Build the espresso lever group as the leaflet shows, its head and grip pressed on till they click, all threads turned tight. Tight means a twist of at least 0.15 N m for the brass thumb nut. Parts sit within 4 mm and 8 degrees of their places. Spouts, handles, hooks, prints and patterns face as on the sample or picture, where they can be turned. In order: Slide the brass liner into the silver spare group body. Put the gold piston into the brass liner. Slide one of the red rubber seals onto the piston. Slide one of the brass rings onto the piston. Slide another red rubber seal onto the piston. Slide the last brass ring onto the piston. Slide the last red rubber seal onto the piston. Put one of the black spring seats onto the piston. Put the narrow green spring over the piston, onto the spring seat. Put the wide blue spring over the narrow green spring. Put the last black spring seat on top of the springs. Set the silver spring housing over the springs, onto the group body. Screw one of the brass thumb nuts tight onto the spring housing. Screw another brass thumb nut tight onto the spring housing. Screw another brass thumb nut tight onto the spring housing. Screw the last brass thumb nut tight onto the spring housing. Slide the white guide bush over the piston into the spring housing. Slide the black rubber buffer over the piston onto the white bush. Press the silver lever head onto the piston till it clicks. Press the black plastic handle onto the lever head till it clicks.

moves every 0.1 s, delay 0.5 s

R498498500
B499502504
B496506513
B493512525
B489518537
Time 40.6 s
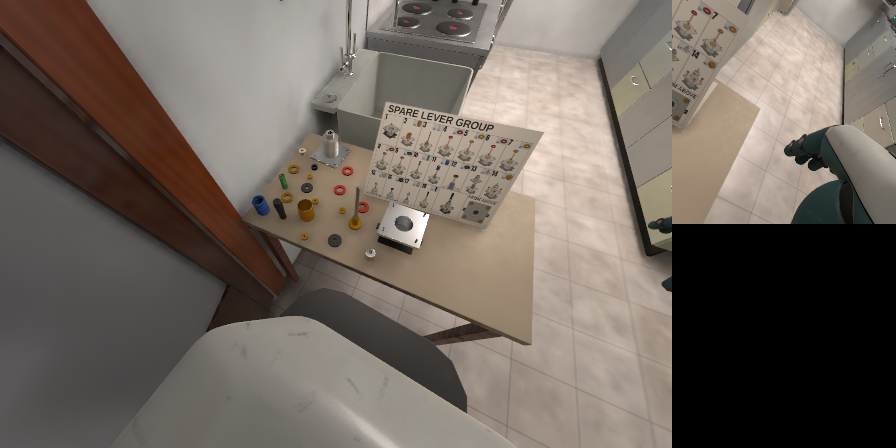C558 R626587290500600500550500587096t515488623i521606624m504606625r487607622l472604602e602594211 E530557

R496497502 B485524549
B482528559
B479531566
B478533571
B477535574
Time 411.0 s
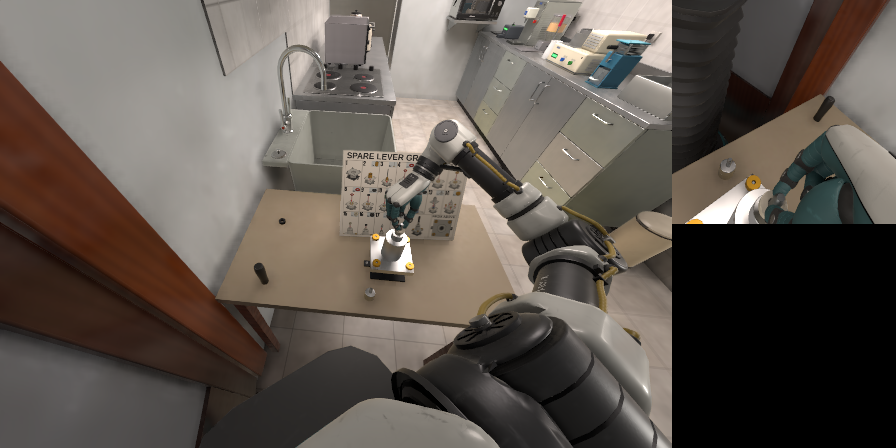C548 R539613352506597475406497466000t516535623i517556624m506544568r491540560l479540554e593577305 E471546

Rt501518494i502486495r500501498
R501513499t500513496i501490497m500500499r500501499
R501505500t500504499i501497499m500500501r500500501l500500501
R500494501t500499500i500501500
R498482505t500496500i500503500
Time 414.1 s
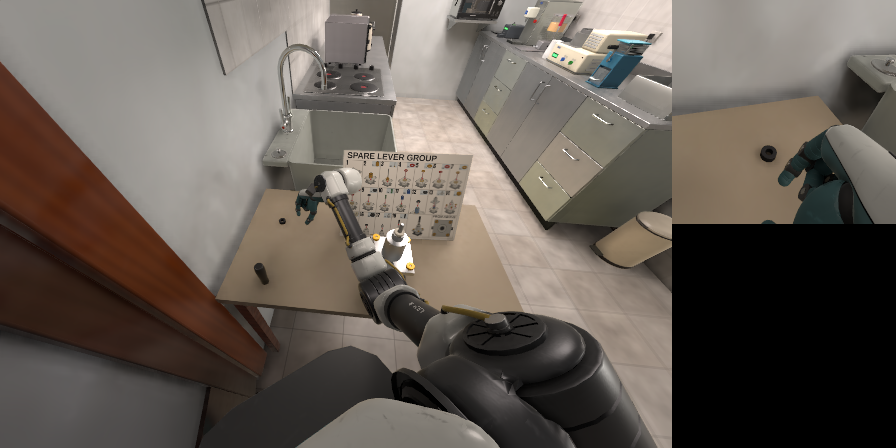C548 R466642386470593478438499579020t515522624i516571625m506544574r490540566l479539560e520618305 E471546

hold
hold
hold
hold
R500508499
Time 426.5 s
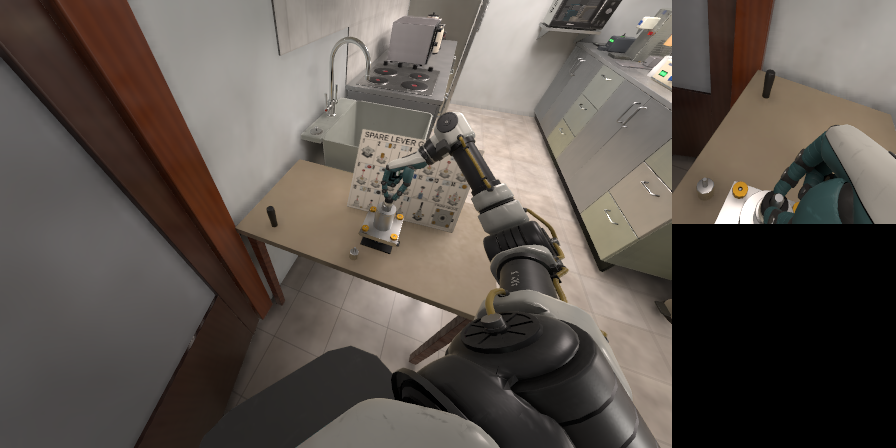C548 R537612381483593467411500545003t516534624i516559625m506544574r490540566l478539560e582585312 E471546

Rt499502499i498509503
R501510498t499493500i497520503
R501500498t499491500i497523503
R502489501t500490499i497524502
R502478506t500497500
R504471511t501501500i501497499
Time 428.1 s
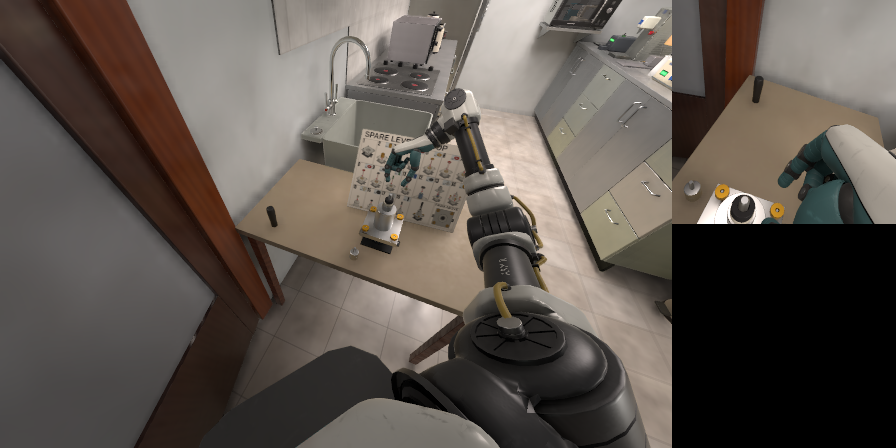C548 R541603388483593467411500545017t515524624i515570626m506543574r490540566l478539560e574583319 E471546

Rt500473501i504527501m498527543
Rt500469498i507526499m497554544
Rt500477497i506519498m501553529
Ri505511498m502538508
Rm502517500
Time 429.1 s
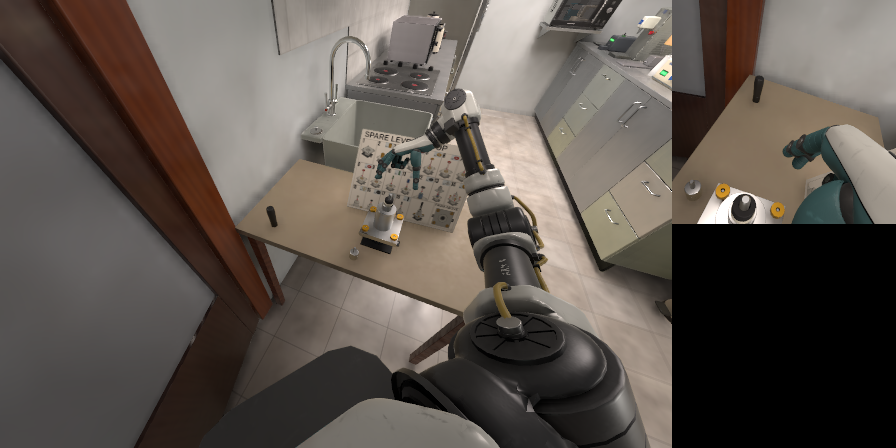C548 R541602388483593467411500545096t515489623i523605625m506602626r490540566l478539560e574583319 E471546

R487499459509489499500t500515501i500485501m500488500
R482501453510486499500t500510500i500490500m500488500
R478510453511485499500t500509500i500491500m500488500
R474519459511485499500t500513500i500490500m500488500
R472530468510486499500i500490500m500488500
R471537478509487500500t500501500i500501500m500499500
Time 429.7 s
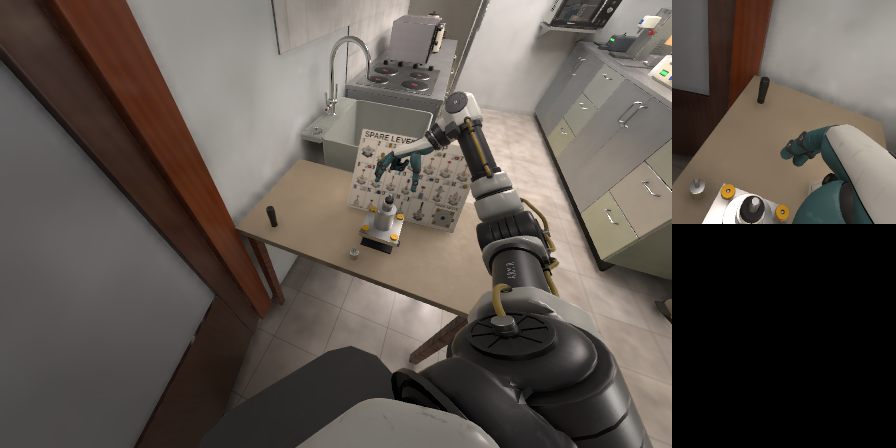C548 R539603383485594469409499541085t515498625i524597626m506600625r490540566l478539560e580582315 E471546

R472544487508489500500t500505499i500498499m500496499r500500498l501500498
R473545492508490500500t500499499i500498499m500499499r501500500l501500500
R474544494507491499500t500504499i500494499m500495499r500500499l501500499
R475541495507491499500t500501500i500497500m500497500r500500501l500500501
R479534495506493499500t500503500i500500501m500499500
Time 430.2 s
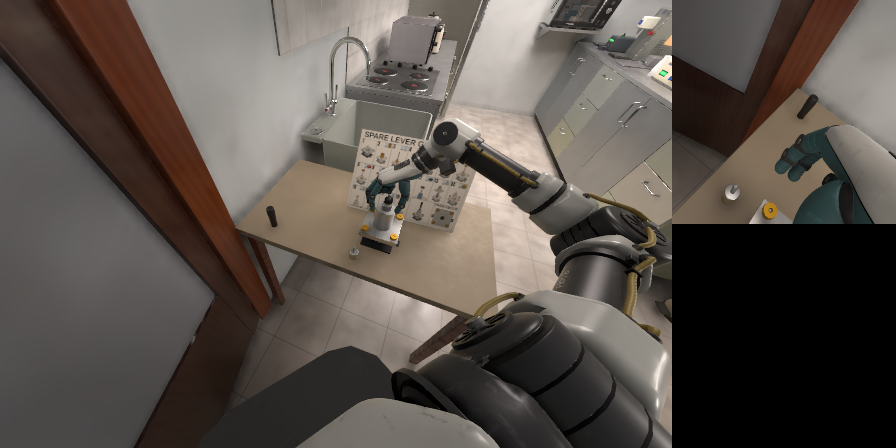C548 R529610364494599484402497518050t515516625i523580626m506581626r490540566l478539560e597567302 E471546

R485525496504495499500t500500501i500500501m500499501
R492513498t500503500i500498500m500499500
R497504499501499500500t500499500i500499499m500499500
Ri500499500
hold
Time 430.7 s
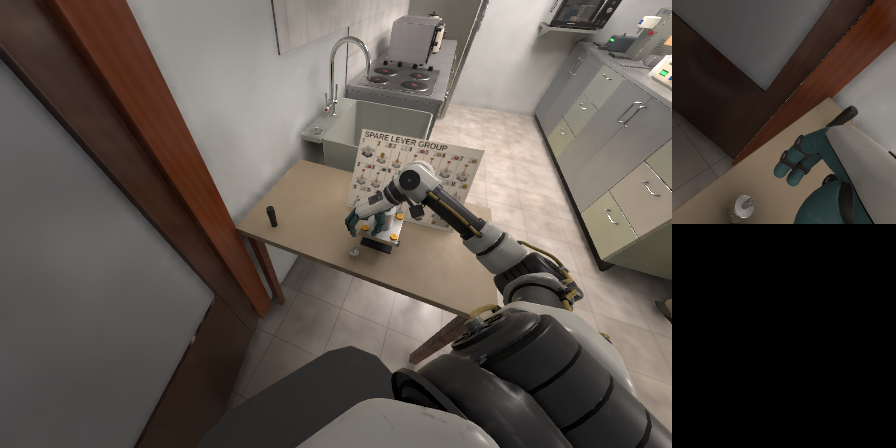C548 R516632360496600496400496500043t515518624i523576625m506576625r490540565l479539559e585597299 E471546

hold
R500508499
R500517498
R500522498
R500520499
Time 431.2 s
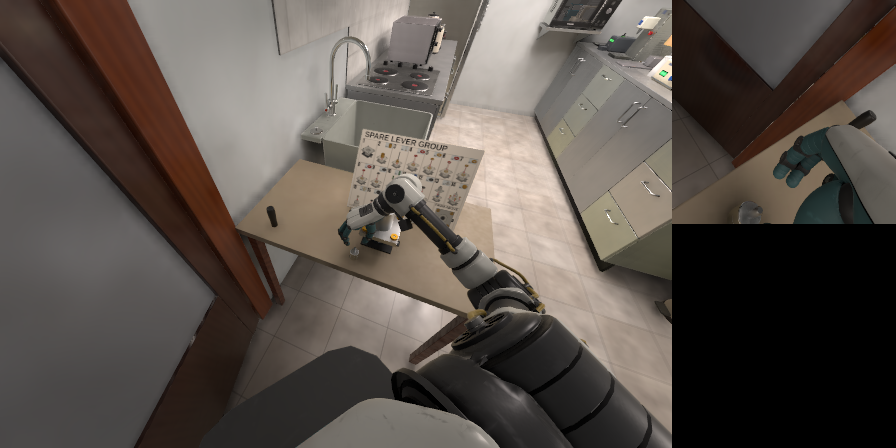C548 R513640360497600500400497495041t515519624i523575625m506575625r490540566l479539560e578606297 E471546

R500519499
R500519499
R500518499
R499515499
R499509499
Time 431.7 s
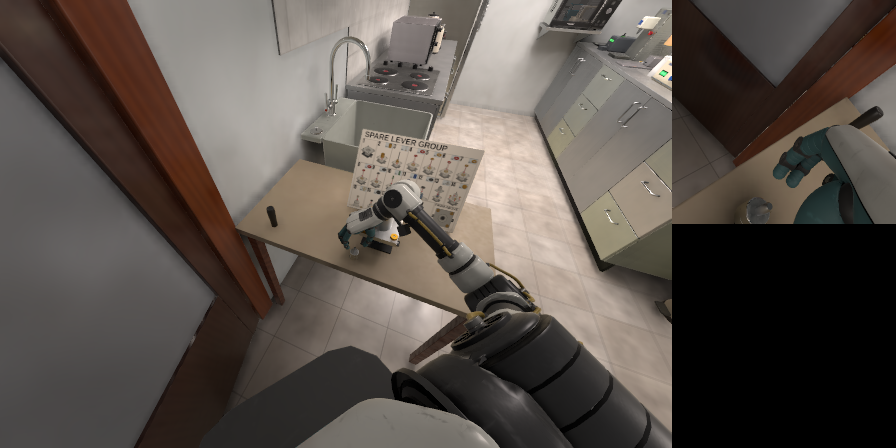C548 R513645359497600500400497495042t515518624i523575626m506575625r490540566l479539560e576609295 E471546

hold
hold
hold
Rt500505500i500494499m500496500
hold
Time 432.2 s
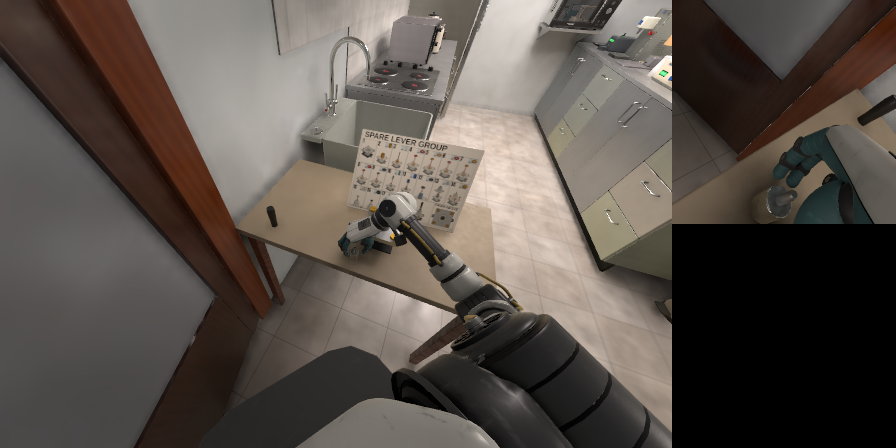C548 R513655359497600500400497495042t515518624i523575626m506575625r490540566l479539560e572614292 E471546

Ri500495500m500496500
Rt500504500i500496500m500496500
Rt500504500i500496500m500496500
Rt500504500i500496500m500496500
Rt500504500i500496500m500496500
Rt500504500i500496500m500496500
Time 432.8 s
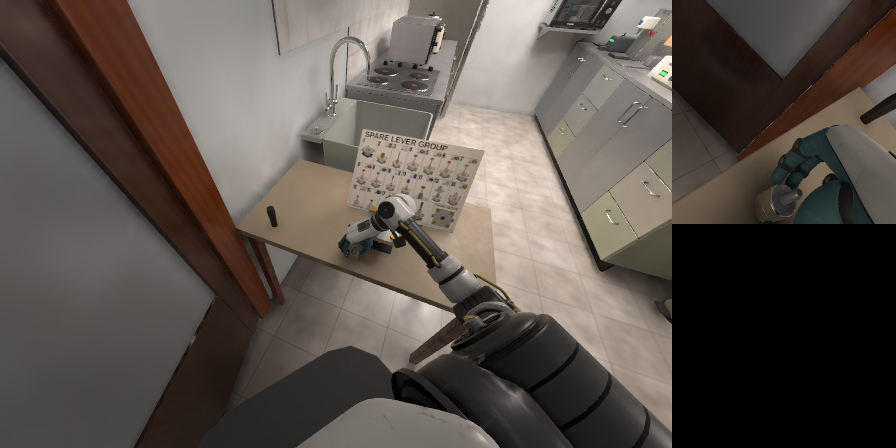C548 R513656359497600500400497495033t515522624i523570625m506572625r490540566l479539560e572614292 E471546

Rt500501500i501500500m501500500
Rt500509498i499497499m500497499r500500499l500500499
Rt501518495i499493498m500493497r500500497l500500497
Rt502523492i498490497m499490496l501500497
R500493499t502521493i499489497m499489496r500500497
R500483499t502522493i498488497m499488496r500500497l501501498
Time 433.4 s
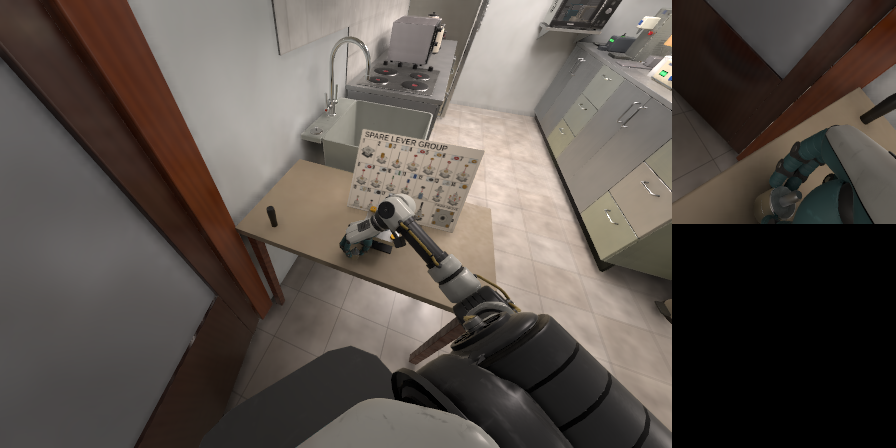C548 R513656359497600500400497495024t515526625i524564625m506566625r490540566l479539560e572614292 E471546

R502470502t502521493i498488496l501500498
R505457505500502500500r500500497l500500498
R509448507500503500500r500500497l500500498
R510445508500504500500
R510445508500504500500r500501497l500501498
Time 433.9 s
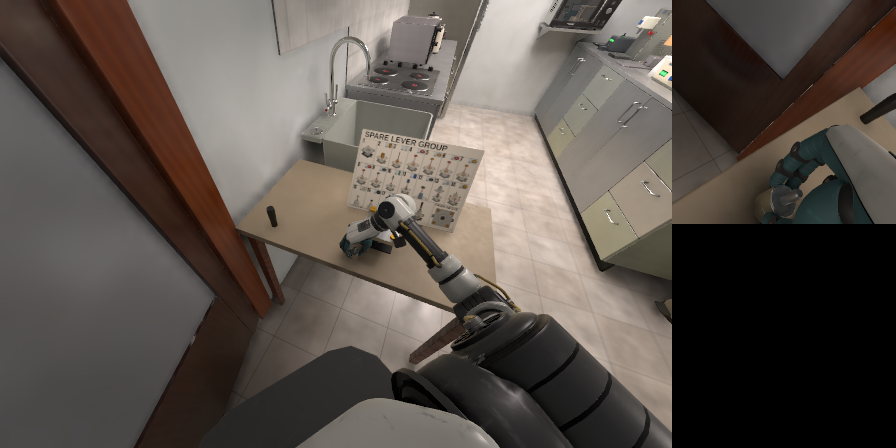C548 R513656359497600500400497495021t515530624i524564625m506567625r490540563l479539557e572614292 E471546

R510444509500503500500
R511443509500503500500
R511444509500504500500r499501499l500501499
R513445510500504500500
R515447513500505500500
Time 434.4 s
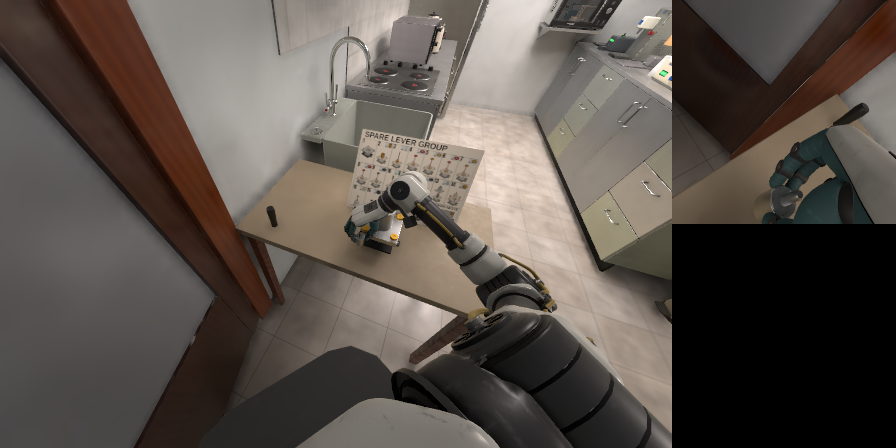C548 R516636362497600500400497498020t515529624i523563625m505566625r490540559l479540554e582601298 E471546

R522459518500507500500r500502499l500501499
R529477524500510500500
R531493526500510500500
R526503522500508500500
R517505514500505500500
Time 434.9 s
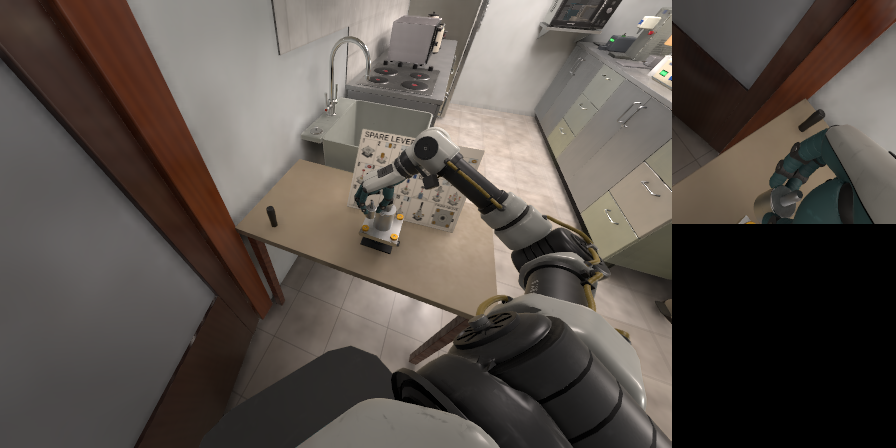C548 R522609367497600500400497505020t515529624i523563625m505566625r490541557l478541552e591580305 E471546

hold
R501499500
hold
hold
hold
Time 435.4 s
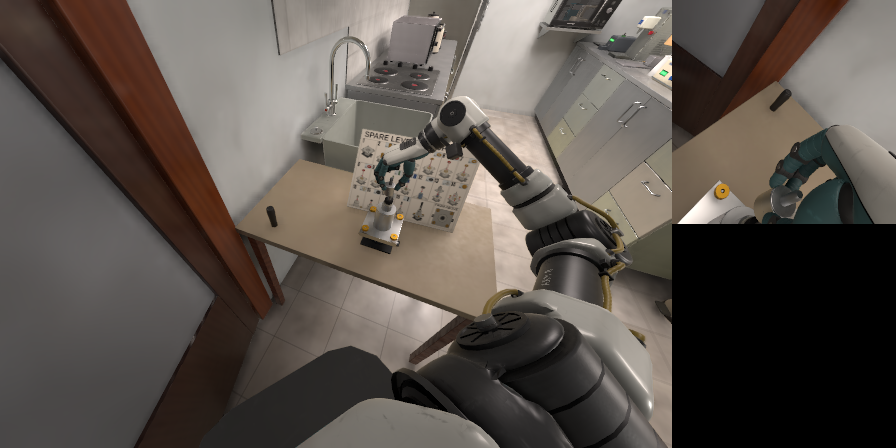C548 R535600378497600500402497519020t515529624i523563625m505566625r490543556l478542551e592573306 E471546

hold
R499500498t503532487i498484494m500484493
R499503498t504538482i497480492m500480490
R499505498t504539481i497479492m500479490
R500506498t504539481
R500504498
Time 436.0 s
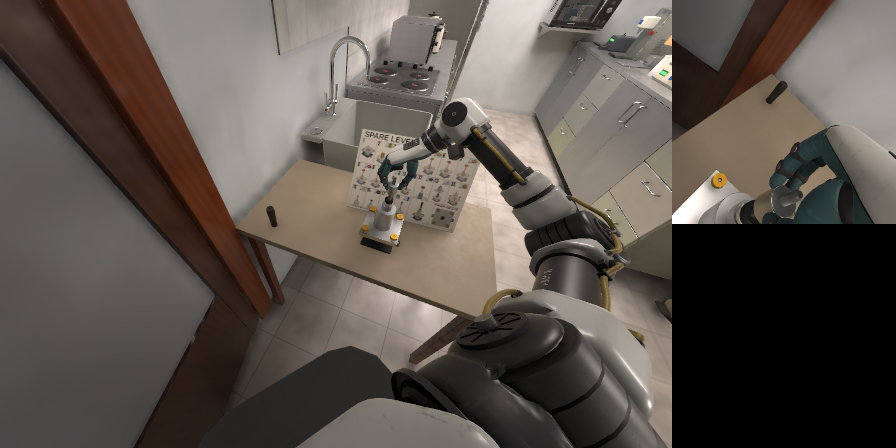C548 R537601380497600500402497521020t515529624i523563625m505566625r490543556l478542551e592573306 E471546

hold
hold
R499504499
R499509499t506540481
R500513499
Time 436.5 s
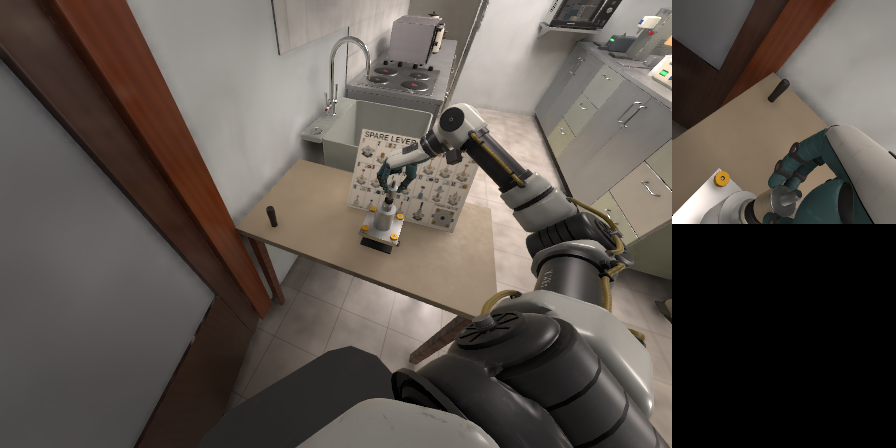C548 R537604380497600500402497521019t515529624i525562625m507566625r490543556l478542551e593573306 E471546

R500515499
R500518499
R500521500
R500518499t506540480m498480491
hold
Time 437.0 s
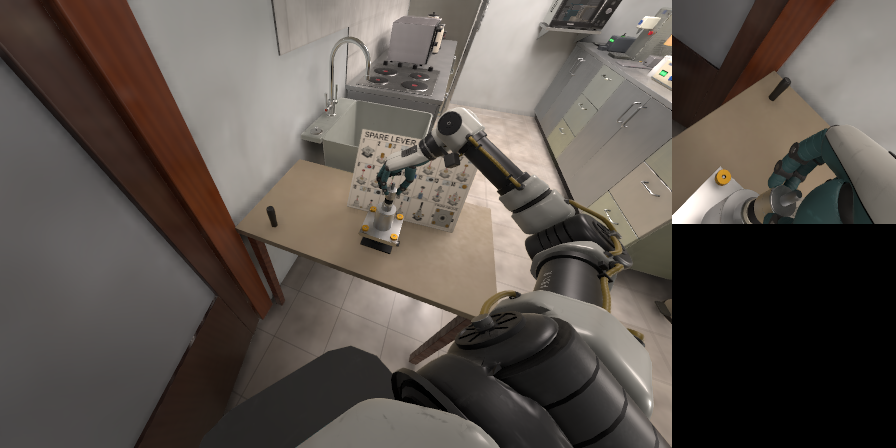C548 R537606380497600501402497521019t514529624i525562625m508566625r490543556l478542551e593574306 E471546

R500517500498500499500
hold
hold
R500511500
R500504501
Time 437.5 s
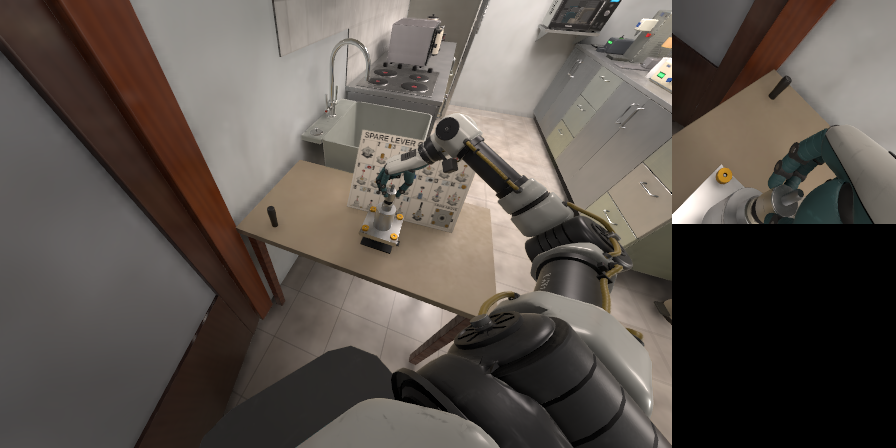C548 R537608381496600502402496521019t514530624i525562625m507566624r490543556l478542551e593575307 E471546

R499499501
R499495500
R499494499
R499495499
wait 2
R499497499t503521493i498490497m499489496
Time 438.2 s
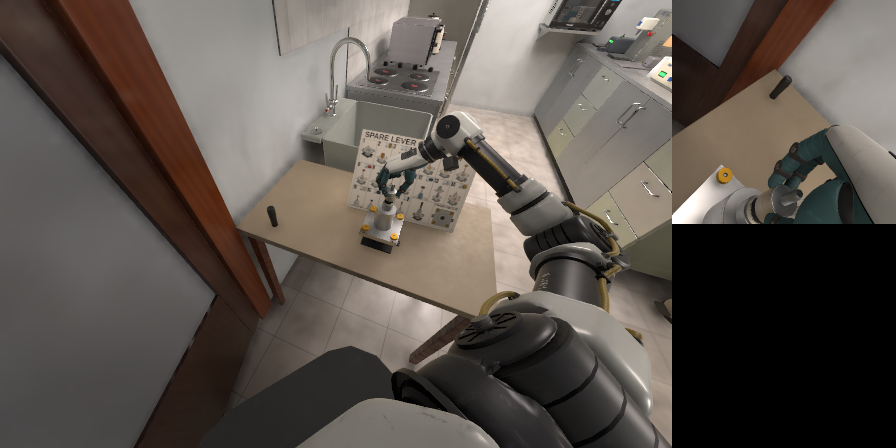C548 R537607380497600501402497521019t514530624i525562625m507566624r490543556l478542551e593575306 E471546

R499498499t500501500i500500501m500499500
Rt500498500i500502500m500502500
R500496499t500497500i500504500m500504500
R500485499t500490499i500511499m500510499r500499502l500499501
R498472498t501489500i500513499m499510500r500496504l501497503
R487463493t501493500i499508500m499504500r500499505l501497504
R474462489t501498500r500499503l501499505
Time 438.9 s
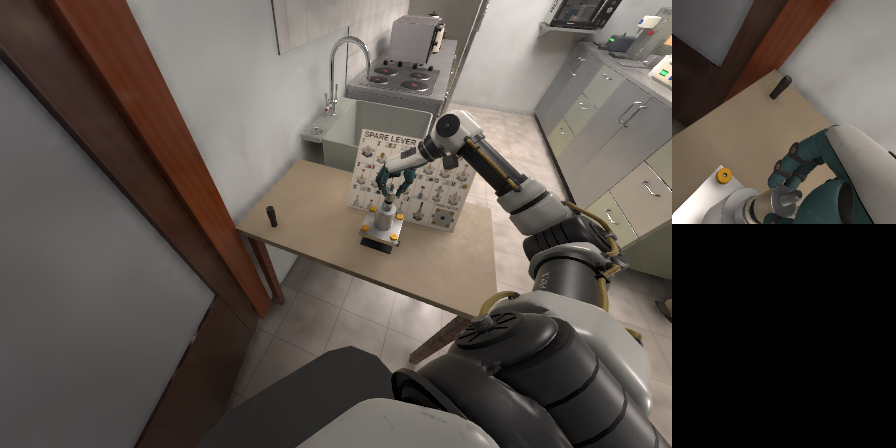C548 R537607380497600500402497521021t514528624i525563626m507566625r490543556l478542551e592575305 E471546

R461467486t500501500r500501505l500500504
R453475487l500500502
R447489492l500500502
R445501498r500500502
R445513504l500500502
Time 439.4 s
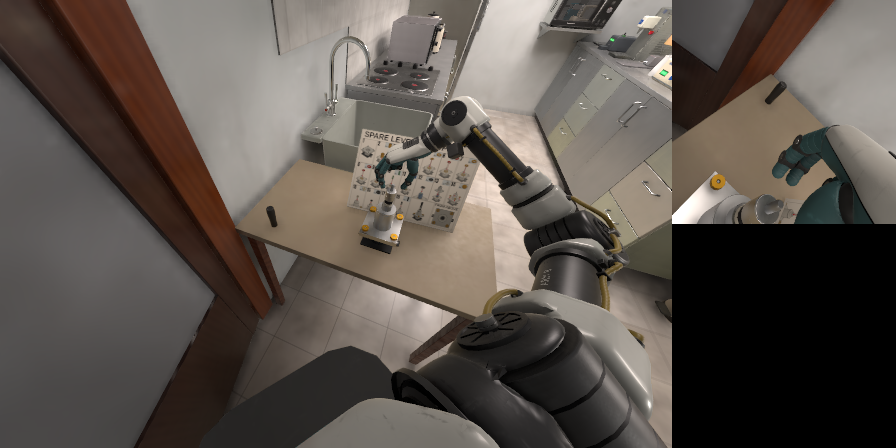C548 R535598379497600501402497521044t515517624i525576625m507577625r490540559l478540553e592573307 E471546

R448520508r500499501
R449525511r500499501l501500501
R452526511
R452526511
R452526511
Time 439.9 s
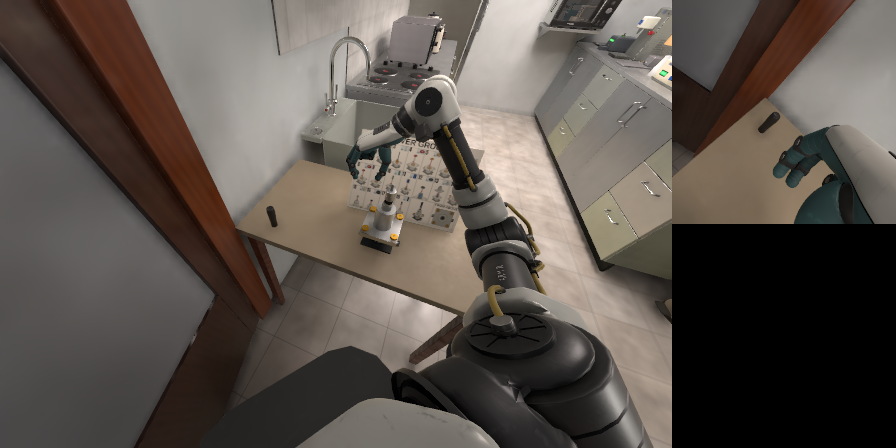C548 R513589375497600501402497521042t515518624i524576625m506575625r490541564l478539558e570589318 E471546

R452526512
R452526512
R452526512
R452526512
R452527512
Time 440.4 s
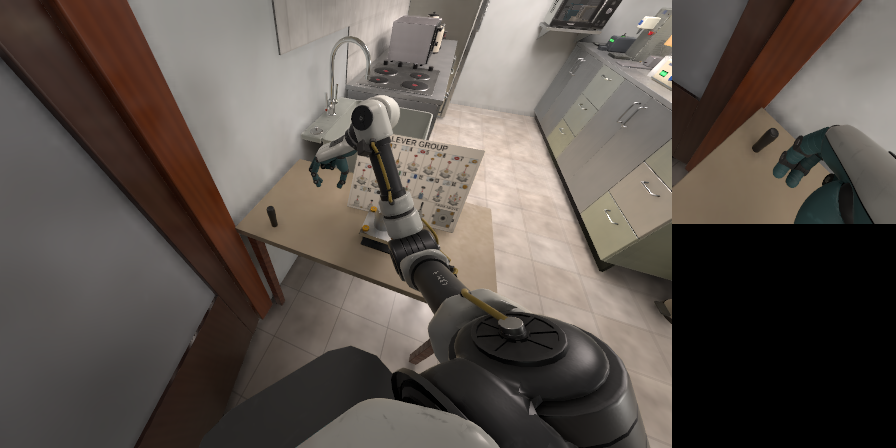C548 R489601381497600500402497521042t515518624i524576625m506575625r490540566l479539559e535603321 E471546

R452527512
R453527512
R455525512
R463520510
R473514508
